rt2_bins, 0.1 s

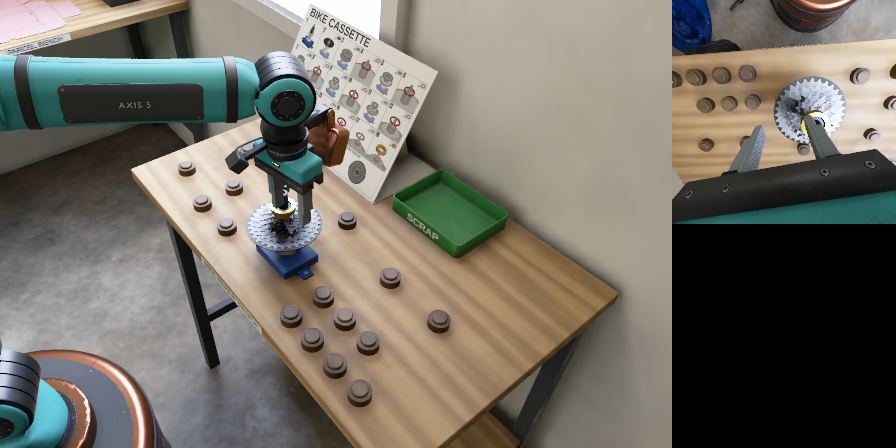R 560 -320 166, 1 0 -100, 0 100 0, 55. Base. Camera 97 -847 789, 54 49 -69, 68 -73 0

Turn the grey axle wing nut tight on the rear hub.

0 133 135 128 128 128 128 128 128 128 128
